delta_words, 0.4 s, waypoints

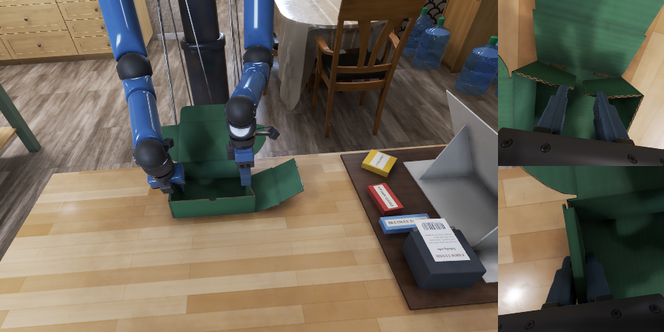R -252 671 640, 3 93 36, 99 -7 11, 18. L -38 623 638, 0 100 -2, 11 -2 -99, 37. Base. Camera 705, -3 67 74, 100 4 0

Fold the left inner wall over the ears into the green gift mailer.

R down 2 near 4 tipaway 4 tipleft 3 close 9 L right 2 down 8 away 1 tipaway 1 open 4 B500499499
